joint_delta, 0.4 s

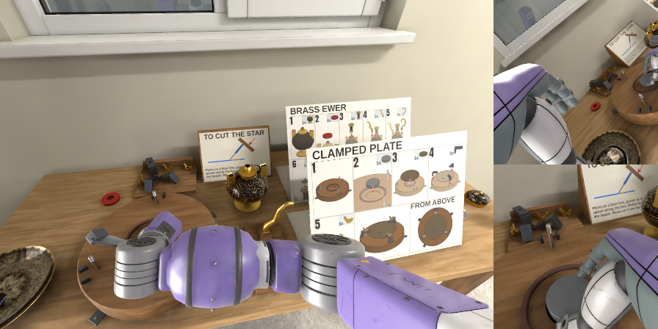R joints 73 5 -78 91 -2 -87 130, 537 119 65, 39 46 -80, 77 -64 1, 33, tips 14 15 124, 14 81 125, 6 45 63, -10 43 56. L joints 13 51 67 110 99 -98 -31, 333 463 303, 30 -17 -94, -81 47 -35, 78, tips 15 0 124, 21 -93 125, 4 -94 125, -12 -94 122. Torso joints 441. Base. Head -15 38. Camera 166 -22 537, 76 -20 -61, -26 -97 0

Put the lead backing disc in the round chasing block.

R500500499500497500501499t500499500i500501500m500500500r500500500 L500500500500500500500501t500500500i500500500m500500500r500500500
